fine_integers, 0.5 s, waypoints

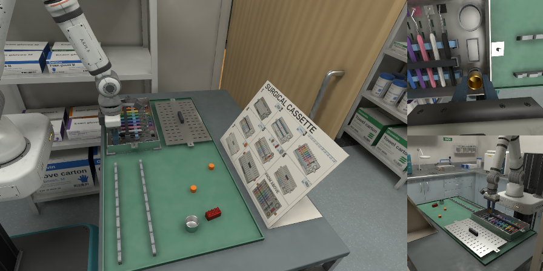R 394 48 47, 0 0 -100, 1 -100 0, 28. Base. Camera 436 -720 640, 29 75 -60, 95 -29 10
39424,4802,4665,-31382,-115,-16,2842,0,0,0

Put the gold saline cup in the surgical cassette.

39454,4725,4168,-31384,-128,-15,33,6,1,0
